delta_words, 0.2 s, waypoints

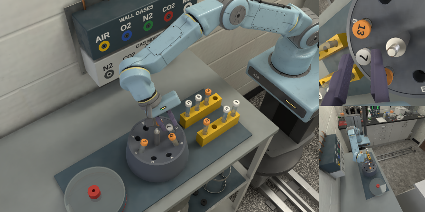R 11 832 567, 43 84 -33, -89 33 -33, 26. Base. Camera 966, -1 79 61, 100 1 0

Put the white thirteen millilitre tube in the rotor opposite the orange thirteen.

R left 3 up 35 away 2 tipaway 0 open 3
